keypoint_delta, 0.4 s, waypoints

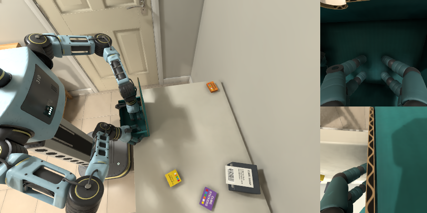R -153 826 271, 68 72 14, -21 0 98, 10, tips 19 -10 128, 19 16 128, -19 12 128, -19 -9 128. L -186 838 397, 4 99 -15, -17 16 97, 27, tips 18 22 131, 19 -22 131, -19 -22 131, -19 22 131. Base. Camera 1659, -5 88 48, 100 6 0

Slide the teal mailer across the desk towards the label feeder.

R500512500501500496499500504t500501500i500503501m500493497r500508497 L500510501500502506502498491t499508502i500501499m500500500r500504502 B500500500
